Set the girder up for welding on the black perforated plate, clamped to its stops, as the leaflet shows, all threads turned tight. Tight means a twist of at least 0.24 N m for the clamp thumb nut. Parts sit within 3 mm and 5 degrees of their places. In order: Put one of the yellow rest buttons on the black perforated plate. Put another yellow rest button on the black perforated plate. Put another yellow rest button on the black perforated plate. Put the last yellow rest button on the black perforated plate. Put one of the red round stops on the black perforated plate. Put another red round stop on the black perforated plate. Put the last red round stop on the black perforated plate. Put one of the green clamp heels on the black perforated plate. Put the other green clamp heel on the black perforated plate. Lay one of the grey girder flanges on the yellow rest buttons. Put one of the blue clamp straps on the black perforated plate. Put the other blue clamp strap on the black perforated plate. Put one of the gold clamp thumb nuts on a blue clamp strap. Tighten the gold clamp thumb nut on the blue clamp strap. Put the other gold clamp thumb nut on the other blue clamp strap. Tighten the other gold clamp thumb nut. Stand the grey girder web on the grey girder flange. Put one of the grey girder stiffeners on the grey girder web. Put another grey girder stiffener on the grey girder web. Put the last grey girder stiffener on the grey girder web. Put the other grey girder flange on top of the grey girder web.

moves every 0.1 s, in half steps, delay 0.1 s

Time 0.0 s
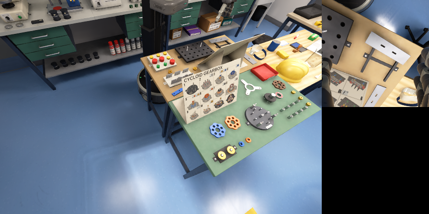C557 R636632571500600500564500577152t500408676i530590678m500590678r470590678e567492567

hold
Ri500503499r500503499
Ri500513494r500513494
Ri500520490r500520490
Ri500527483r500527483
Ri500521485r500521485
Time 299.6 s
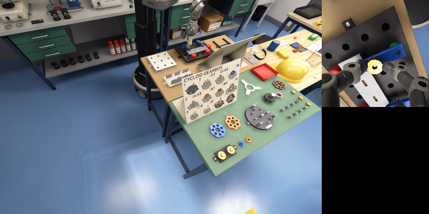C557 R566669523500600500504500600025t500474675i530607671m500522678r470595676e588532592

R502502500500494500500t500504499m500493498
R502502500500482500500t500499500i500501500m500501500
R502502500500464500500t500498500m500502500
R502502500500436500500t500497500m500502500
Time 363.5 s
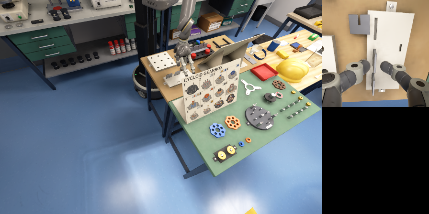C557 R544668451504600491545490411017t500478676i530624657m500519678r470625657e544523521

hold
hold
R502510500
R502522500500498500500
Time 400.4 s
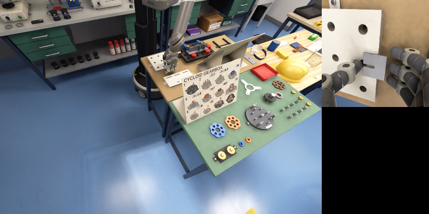C557 R521683467487596526543529415047t500464676i530534678m500534678r470534678e547542511

R497502507507500503500t500505500i500496500m500496500r500495500
R497502505507500505500t500501500i500499500m500499500r500499500
R497502505507500505500t500504499i500498499m500498499r500498499
R497500505t500506498i500497499m500497499r500497499
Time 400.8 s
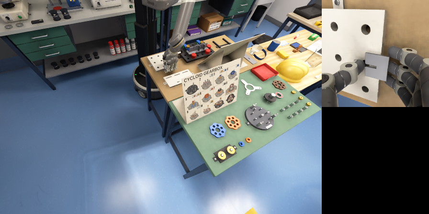C557 R520683468484594530543534416038t500468676i530530678m500530678r470529678e548544511

R497498505495500497500
R498494502486500493500t500504499i500498500m500497500
R500494502r500498500
R500498500496500499500i500499500m500497500
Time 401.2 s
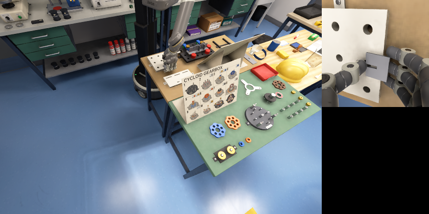C557 R519682469487596526543529415032t500473674i530527677m500528677r470527677e546540512

Rt500502500i500498500r500498500
hold
R500498500498500498500
R500496502489500494500t500502500
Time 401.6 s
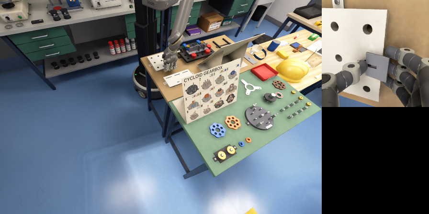C557 R520682469487596525544528414029t500474675i530525677m500526677r470525677e546539512

R499494504480500490500t500503500i500499500m500498500r500498500
R497492507475500487500
R497494507473500485500i500498500m500498500e455446509
R497494507473500485500t500503500m500498500r500498500
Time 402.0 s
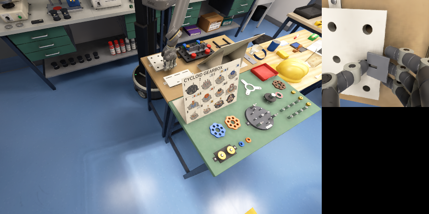C557 R519681469495599510545511411026t500476675i530524677m500525678r470523677e539528515

R497496507475500487500m500498500
R498498502i500498500m500498500
R500500500495500497500t500502500m500498500r500499500
Rt500501500r500499500
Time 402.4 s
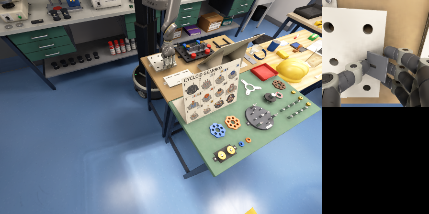C557 R519680470502600496545496411022t500478674i530523677m500523678r470522677e530522515

Rt500500501
R498500500498500498500
R498500502491500496500t500501500i500499500m500498500r500499500
R497500505484500491500t500502499
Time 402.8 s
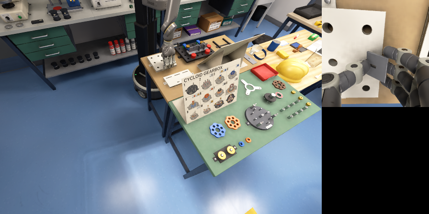C557 R519680470503600494545493411020t500479675i530522677m500522678r470521677e526520515

R495504507482500489500t500503499i500498500m500497499r500498500
R497502505484500491500
R498498502487500494500
R498498502489500494500i500499500r500499500
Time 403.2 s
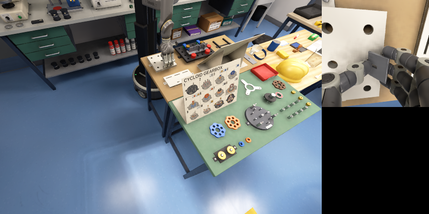C557 R518680471509598482545480413015t500482673i530520677m500520677r470519677e503517513

R498496502493500493500r500499500e408508498
R497496505495500495500m500499500
R498498502495500497500t500499501
Rt500500501
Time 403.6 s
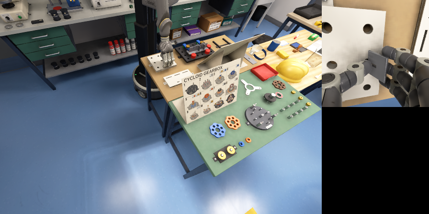C557 R518679472511597477544474414015t500482674i530519677m500520677r470518677e488519513

Rt500501500i500499500m500499500r500499500
Rt500502500m500498500
hold
R500498502i500499500r500499500
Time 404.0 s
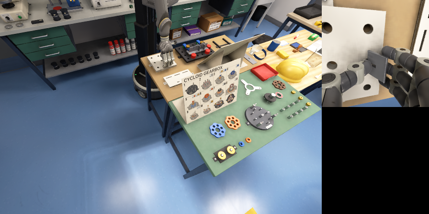C557 R518679472512596476544473414014t500482674i530518677m500519677r470517677e487519513

R499496504502500502500t500502500i500498500m500498500
R498494509505500503500r500498500
R498494509509500504500
R497492505511500506500t500502500i500499500m500498500r500498500
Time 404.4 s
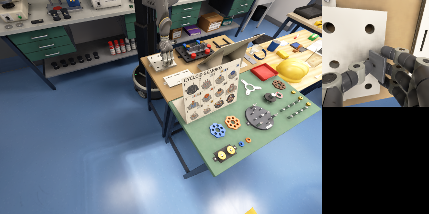C557 R518678473511597479544476413010t500484674i530517677m500517677r470516677e496516514

R500490500511500506500i500499500
R502492500511500506500i500498500m500498500r500499500e611498515
R500494500509500506500t500496502i500500501m500500501r500502501e584504512
R498496500507500505500i500501501r500502501
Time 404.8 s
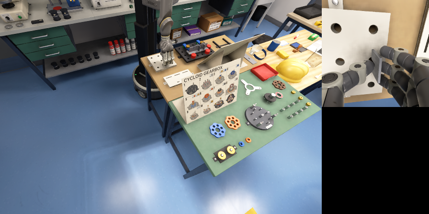C557 R517676474507599487545485412007t500485674i530515677m500516677r470515677e517515516

hold
hold
hold
hold
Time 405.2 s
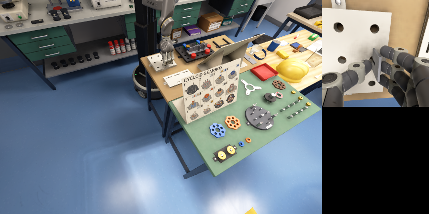C557 R517676474506599489545488412012t500481676i530516678m500516678r470516678e520515517

hold
Rt500506500i500496500m500494500r500495500
hold
Rt500506500i500495500m500494500r500495500
Rt500506500i500495500m500494500r500495500
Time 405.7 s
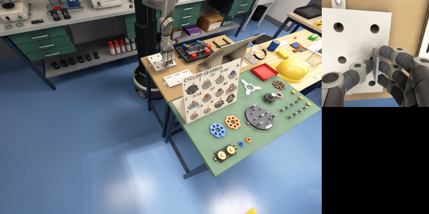C557 R517676474506599489545488412003t500486676i530513678m500512679r470512678e520515517

Rt500500499i500495500m500499499r500495500
Rt500500499i500495500
Rt500505498i500500499m500496498r500500499
Rt500509497i500500499m500495499r500500499
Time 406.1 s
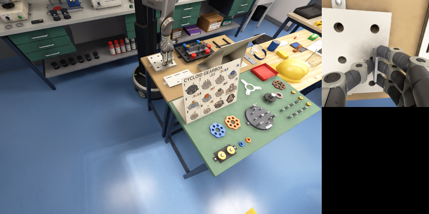C557 R517676474506599489545488412003t500485676i530509678m500511678r470509678e520515517

Rt500509497
Ri500498499r500498499
Rm500494498r500497499
hold
